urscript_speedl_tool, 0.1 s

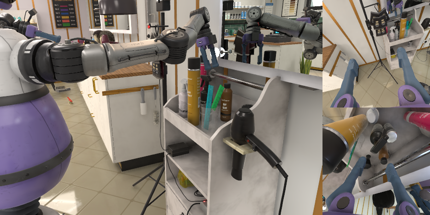R 215 176 1104, 24 96 -16, 63 -3 77, 52. L -470 49 1172, 89 35 30, 33 -1 -95, 100. Camera 1246, -1 31 95, 100 3 0

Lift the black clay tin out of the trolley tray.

speedl(in_tool([-0.067, 0.030, -0.029, -0.27, 0.20, -1.33]), a=5) # right
rq_move(121) # right
speedl(in_tool([0.000, 0.000, 0.000, 0.00, 0.00, 0.00]), a=5) # left
rq_move(0) # left
